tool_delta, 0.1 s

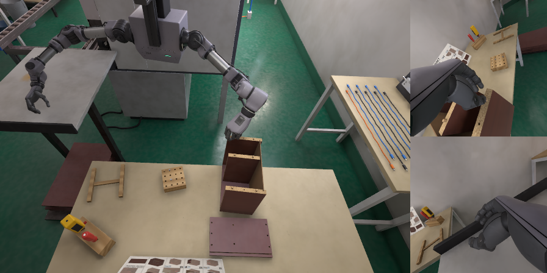R -906 869 854, 67 50 -55, -64 0 -77, 42, tips 15 18 125, 23 76 126, 5 76 125, -13 76 122, -34 76 109. L 156 789 616, 1 100 0, 77 -1 63, 16, tips 14 -31 125, 22 -63 126, 5 -63 125, -11 -40 66, -27 -38 59. Base. Camera 1855, 3 79 61, 100 -3 0

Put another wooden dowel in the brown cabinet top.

R500500499500500500501t500500500i500500500m500500500r500500500l500500500 L501495491501501500505t502504502i500499500m500499500r500500500l500500500 B500500500
